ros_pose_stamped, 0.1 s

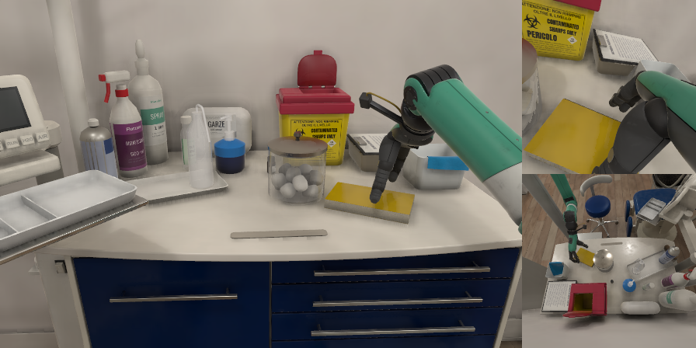R 190 -462 59, 21 -10 -97, -46 -89 -1, 119, tips 21 -14 152, 30 128 154, 5 131 155. Camera 478 309 388, -3 -93 -37, -100 3 -1
pose: {position: {x: 0.1897, y: -0.4621, z: 0.0586}, orientation: {x: 0.964, y: -0.236, z: 0.117, w: 0.025}}
gripper: {position: 0.1190}
thumb: {thumb_x: 0.0215, thumb_y: -0.0137, thumb_z: 0.1517}
index: {index_x: 0.0301, index_y: 0.1279, index_z: 0.1542}
middle: {middle_x: 0.0053, middle_y: 0.1306, middle_z: 0.1549}

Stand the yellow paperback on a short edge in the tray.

pose: {position: {x: 0.1919, y: -0.4623, z: 0.0344}, orientation: {x: 0.964, y: -0.236, z: 0.118, w: 0.027}}
thumb: {thumb_x: 0.0215, thumb_y: -0.0135, thumb_z: 0.1516}
index: {index_x: 0.0301, index_y: 0.1294, index_z: 0.1540}
middle: {middle_x: 0.0054, middle_y: 0.1299, middle_z: 0.1544}
